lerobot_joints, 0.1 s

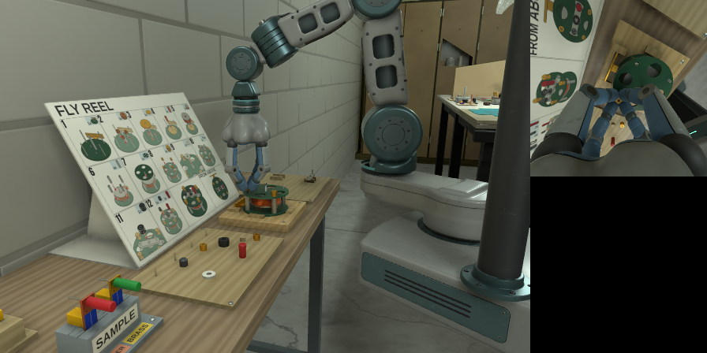R joints -1 -39 2 121 0 57 -151, 461 196 81, 0 0 -100, -98 -19 0, 8, tips 0 -13 157, 13 0 157, 0 14 157, -14 0 157. Torso joints 583. Base. Camera -233 713 317, 75 -62 -25, -64 -77 -1
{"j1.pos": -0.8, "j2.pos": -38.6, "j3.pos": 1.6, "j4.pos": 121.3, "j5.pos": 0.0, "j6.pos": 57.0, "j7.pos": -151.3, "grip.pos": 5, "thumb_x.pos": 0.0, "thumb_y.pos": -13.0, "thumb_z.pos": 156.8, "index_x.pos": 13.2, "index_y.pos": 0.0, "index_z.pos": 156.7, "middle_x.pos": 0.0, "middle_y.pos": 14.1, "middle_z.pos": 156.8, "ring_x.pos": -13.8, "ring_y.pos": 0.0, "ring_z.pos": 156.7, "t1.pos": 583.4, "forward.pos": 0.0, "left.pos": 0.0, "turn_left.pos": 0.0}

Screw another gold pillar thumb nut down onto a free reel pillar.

{"j1.pos": -0.8, "j2.pos": -38.7, "j3.pos": 1.7, "j4.pos": 121.5, "j5.pos": 0.0, "j6.pos": 56.6, "j7.pos": -151.2, "grip.pos": 0, "thumb_x.pos": 0.0, "thumb_y.pos": -6.8, "thumb_z.pos": 153.3, "index_x.pos": 2.2, "index_y.pos": 0.0, "index_z.pos": 150.7, "middle_x.pos": 0.0, "middle_y.pos": 3.4, "middle_z.pos": 151.3, "ring_x.pos": -2.8, "ring_y.pos": 0.0, "ring_z.pos": 150.7, "t1.pos": 583.4, "forward.pos": 0.0, "left.pos": 0.0, "turn_left.pos": 0.0}
